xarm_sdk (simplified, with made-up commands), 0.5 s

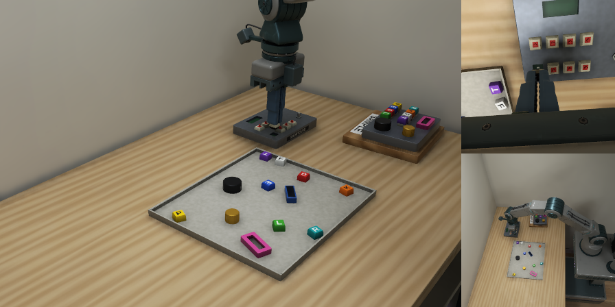R 639 -88 877, 0 1 -100, -2 -100 -1, 3. Base. Camera 81 780 1318, 54 -71 -45, -79 -62 2
arm.set_servo_cartesian([639.0, -88.0, 877.2, -179.6, -0.1, -1.4])
arm.set_gripper_position(22)
base.move(0.0, 0.0, 0.0)

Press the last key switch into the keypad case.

arm.set_servo_cartesian([639.9, -87.8, 863.3, -179.6, -0.1, -0.9])
arm.set_gripper_position(0)
